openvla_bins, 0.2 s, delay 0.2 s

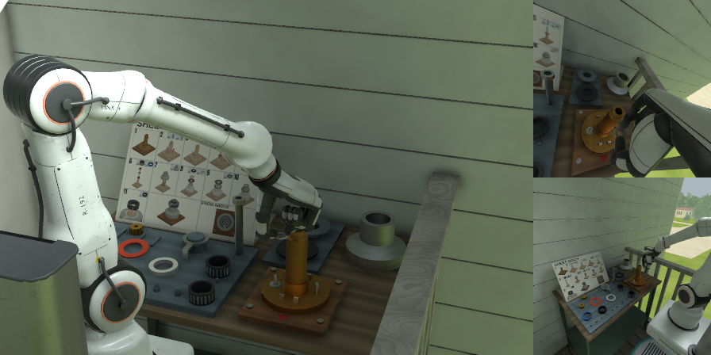R 33 130 1517, -10 88 46, 82 -20 54, 8, tips 25 45 155, 25 85 157, 9 63 91, -14 61 82, -31 58 74. Base. Camera 952, 1 -91 -42

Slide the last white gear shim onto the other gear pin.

146 142 138 127 108 120 0 128 128 128 128 128 128 128 128 128 128 128 128 128 128 128 128 128 128
